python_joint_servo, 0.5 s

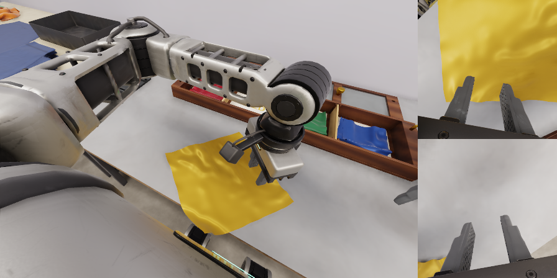R joints 119 64 -118 127 98 -82 -89, 347 -248 110, 0 0 -100, -53 -85 0, 34. L joints 83 20 -86 120 85 -94 50, 306 19 76, 1 0 -100, 76 65 0, 34. Torso joints 322. Base. Head 28 52. Camera 106 35 409, 54 29 -79, 47 -88 0
right.servo_j([2.070, 1.119, -2.055, 2.214, 1.718, -1.424, -1.554])
right.gripper.move(0.034)
left.servo_j([1.455, 0.352, -1.507, 2.101, 1.481, -1.643, 0.876])
left.gripper.move(0.034)
torso.move(0.322)
base.move(0.000, 0.000, 0.000)
head.move(0.490, 0.906)

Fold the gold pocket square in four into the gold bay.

right.servo_j([2.005, 0.955, -2.018, 2.247, 1.707, -1.355, -1.366])
left.servo_j([1.462, 0.612, -1.484, 2.273, 1.518, -1.650, 0.456])
